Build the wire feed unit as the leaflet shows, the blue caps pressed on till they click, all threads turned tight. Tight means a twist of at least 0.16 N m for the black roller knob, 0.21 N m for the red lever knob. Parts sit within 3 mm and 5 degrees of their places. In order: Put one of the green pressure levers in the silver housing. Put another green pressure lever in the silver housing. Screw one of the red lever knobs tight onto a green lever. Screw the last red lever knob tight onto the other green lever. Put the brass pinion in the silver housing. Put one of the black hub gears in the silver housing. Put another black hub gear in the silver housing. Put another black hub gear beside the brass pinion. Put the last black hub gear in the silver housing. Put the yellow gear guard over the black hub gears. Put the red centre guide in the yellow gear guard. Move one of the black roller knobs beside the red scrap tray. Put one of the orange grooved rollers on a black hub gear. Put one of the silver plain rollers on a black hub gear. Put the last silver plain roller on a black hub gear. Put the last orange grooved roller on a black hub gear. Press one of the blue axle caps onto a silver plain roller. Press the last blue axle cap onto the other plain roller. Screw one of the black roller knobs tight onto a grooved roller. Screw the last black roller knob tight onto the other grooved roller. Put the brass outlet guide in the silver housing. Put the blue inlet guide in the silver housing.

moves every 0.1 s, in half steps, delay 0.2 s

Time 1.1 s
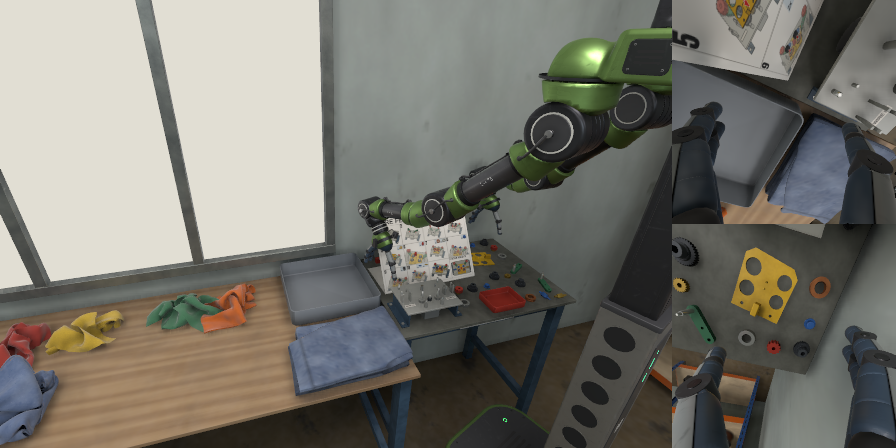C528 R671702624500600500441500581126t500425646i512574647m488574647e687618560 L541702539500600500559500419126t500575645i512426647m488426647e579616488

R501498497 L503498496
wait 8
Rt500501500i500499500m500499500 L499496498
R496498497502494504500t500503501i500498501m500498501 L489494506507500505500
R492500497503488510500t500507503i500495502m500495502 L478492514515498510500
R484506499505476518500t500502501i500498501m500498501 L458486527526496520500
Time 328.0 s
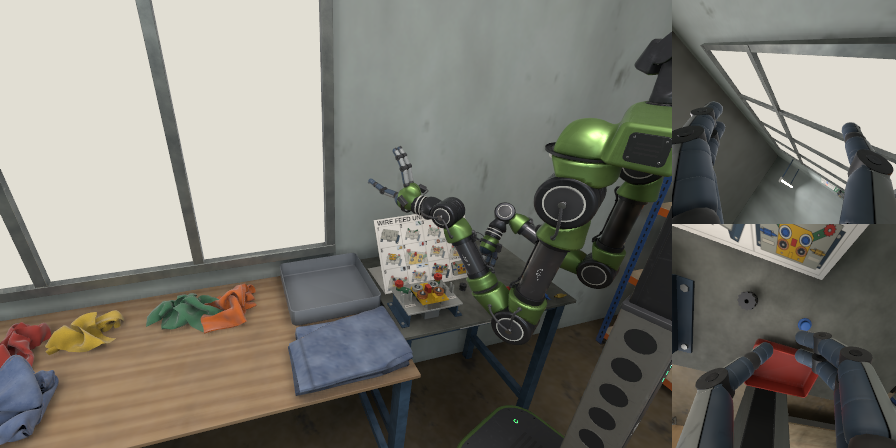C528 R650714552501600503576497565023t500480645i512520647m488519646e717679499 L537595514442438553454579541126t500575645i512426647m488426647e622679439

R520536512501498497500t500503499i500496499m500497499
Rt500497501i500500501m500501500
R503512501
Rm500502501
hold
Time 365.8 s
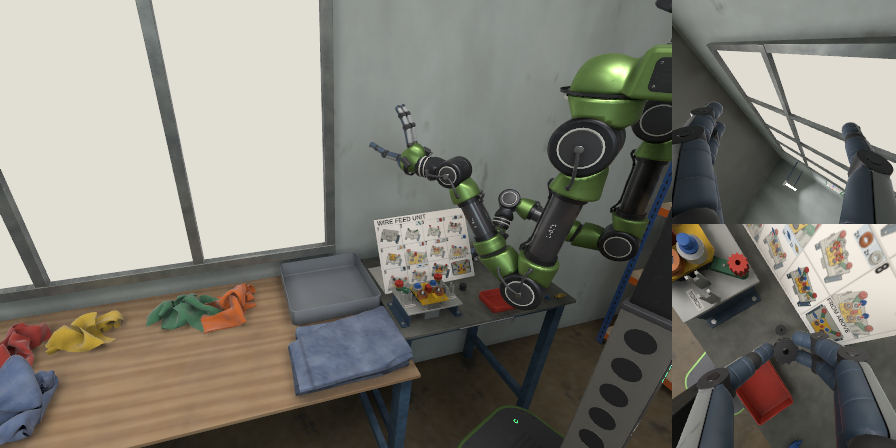C528 R628694542466592520516485598020t500481645i512517646m488518646e719650497 L537566514441438553454579541126t500575645i512426647m488426647e622649439

R368504391496480500500
R370504394497480499500
R378508401497482499500
R400514417497486499500
R425522438497488499500
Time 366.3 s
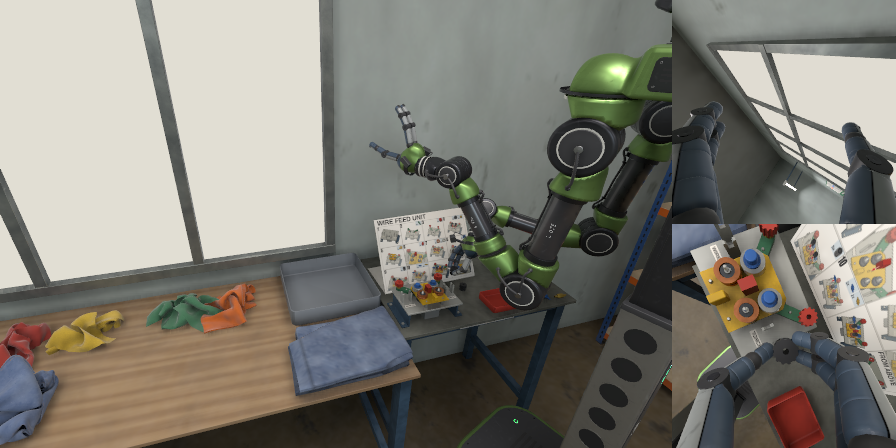C528 R602695522465593514503486599020t500481645i512517646m488518646e703649503 L536566514441438553454579541126t500575645i512426647m488426647e622649439

R455526462
R478526480
R494518492
hold
hold
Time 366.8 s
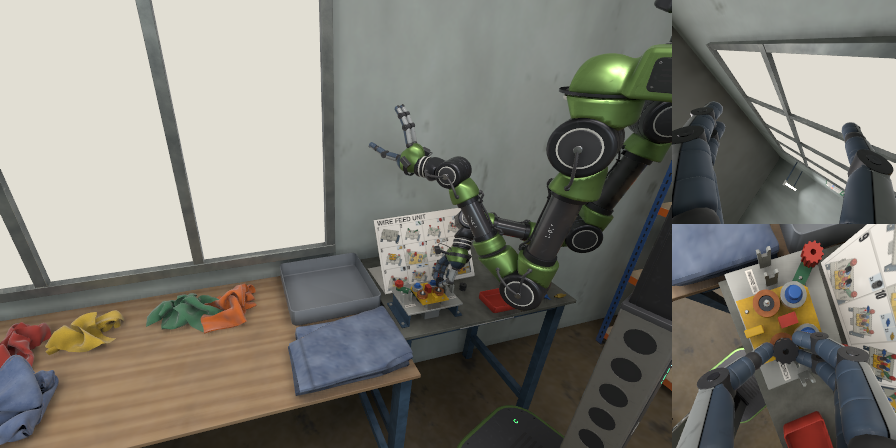C528 R591700514465593511498487599020t500481645i512517646m488518646e694647504 L536566514441438553454579541126t500575645i512426647m488426647e622649439

hold
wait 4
R504500500498500501500
hold
R504502500
R503504501
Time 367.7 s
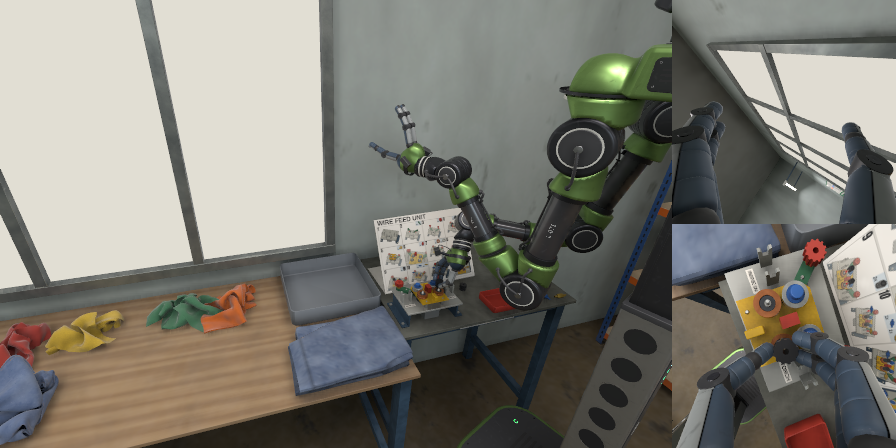C528 R591701514465593510498488599020t500481645i512517646m488518646e694647504 L536566514441438553454579541126t500575645i512426647m488426647e622649439

R503508501
R503510501501500502500
R502510499
R502510499
R502510499
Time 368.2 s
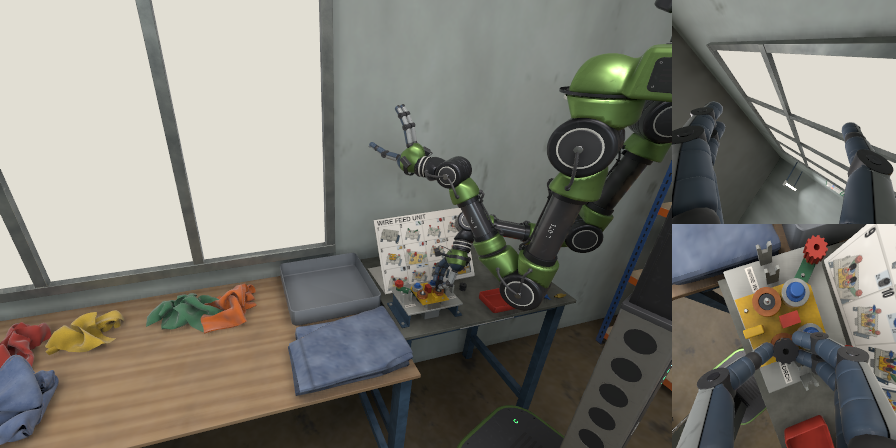C528 R592702514465593510498488599020t500481645i512517646m488518646e695647504 L536566514441438553454579541126t500575645i512426647m488426647e622649439

R504510498
hold
R502502499
hold
hold
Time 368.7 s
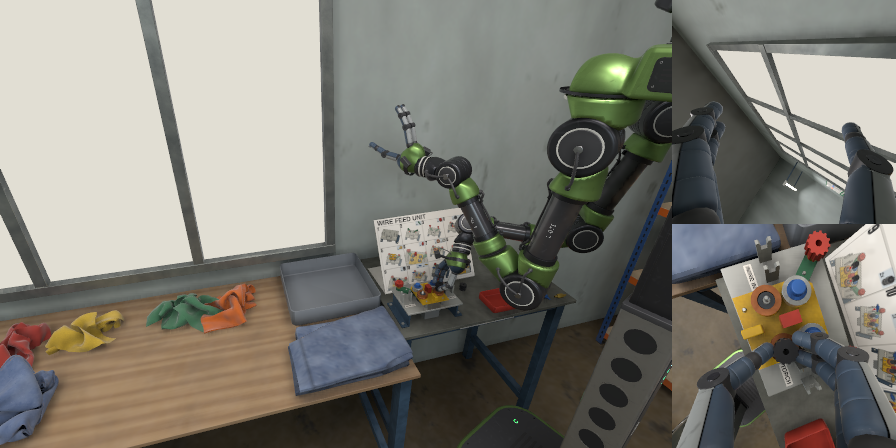C528 R592704514464593510498488599020t500481645i512517646m488518646e695647504 L537566514441438553454579541126t500575645i512426647m488426647e622649439

R502500499500530500500
R501500497500562500500
R498500496500588500500t500508497m500494498
R498500496500598500500
R498500496498602501500
R499500498499598503500t500506499i500496499m500495499
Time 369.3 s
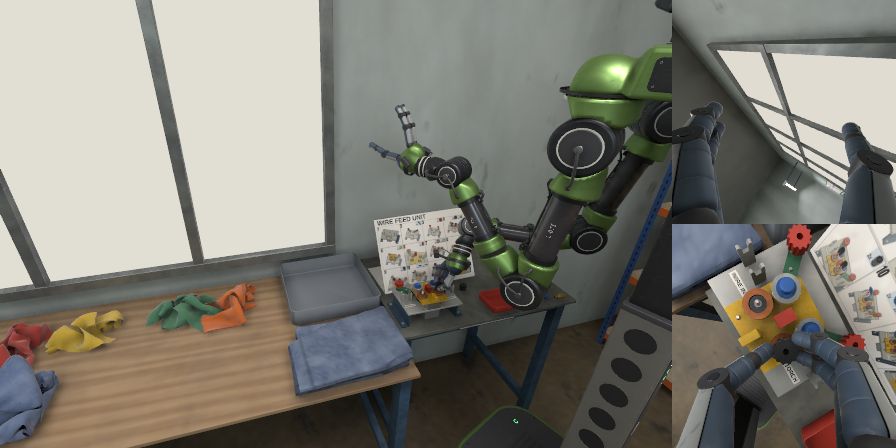C528 R591704514470593521528488595020t500481645i512517646m488518646e698648501 L536566514441438553454579541126t500575645i512426647m488426647e622649439

R499500498499574503500t500502500i500499500m500498500
Rt500499500i500501500m500501500
Rt500498500i500502500m500502500
R503500501500502500500t500500499i500499500m500500499
R503500501492476493500t500499500i500501500m500501500
